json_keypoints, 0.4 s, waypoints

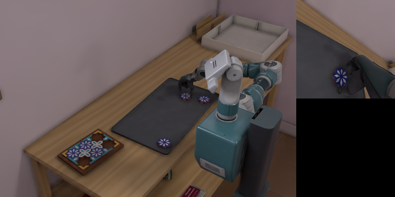R 494 -468 881, 2 -1 -100, 98 -21 3, 46, tips 15 5 125, 15 88 126, 6 43 74, -10 40 66, -22 39 60. Base. Camera -396 1088 2091, 48 -66 -58, -81 -59 0
{"arm": {"points": [490.6, -466.4, 1001.2, 461.5, -460.5, 880.4, 525.7, -474.5, 882.1], "thumb": [14.8, 4.9, 124.5], "index": [14.6, 88.1, 125.6], "middle": [6.1, 43.3, 74.0], "ring": [-9.8, 40.2, 65.7], "little": [-21.5, 38.7, 59.6]}, "base": [0.0, 0.0, 0.000]}

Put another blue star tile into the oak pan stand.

{"arm": {"points": [490.2, -468.0, 983.3, 460.5, -461.4, 862.7, 524.3, -476.3, 863.9], "thumb": [14.8, 5.0, 124.5], "index": [14.7, 88.3, 125.6], "middle": [6.1, 43.3, 73.2], "ring": [-9.9, 40.4, 65.3], "little": [-21.3, 38.6, 59.7]}}
